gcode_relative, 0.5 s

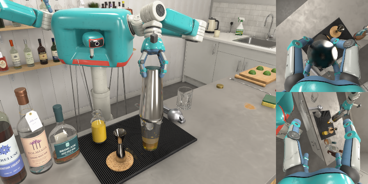R 327 -19 538, 10 64 -76, 98 -19 -3, 126, tips 0 -73 123, 72 0 123, 0 72 123, -72 0 123. L 518 394 306, 43 7 -90, 73 -62 30, 64, tips 0 39 123, 38 0 123, 0 -38 123, -39 0 123. Camera 1187 454 577, -88 -15 -45, -17 99 0

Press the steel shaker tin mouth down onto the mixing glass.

T2 G91 G1 X9.4 Y1.4 Z-10.1 A-0.1 B0.3 C0.0 S49.1
